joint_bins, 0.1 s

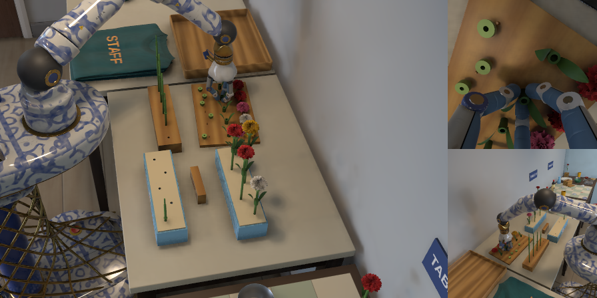R joints -18 61 -35 81 40 51 -3, 607 -33 28, 0 0 -100, 90 -43 0, 9, tips 0 -12 148, 11 7 148, -11 7 148. Torso joints 566. Base. Camera -184 -1195 1225, 40 57 -72, 84 -54 4

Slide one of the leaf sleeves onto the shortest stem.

128 127 128 128 128 129 128 0 128 128 128 128 128 128 128 128 128 128 128 128 128
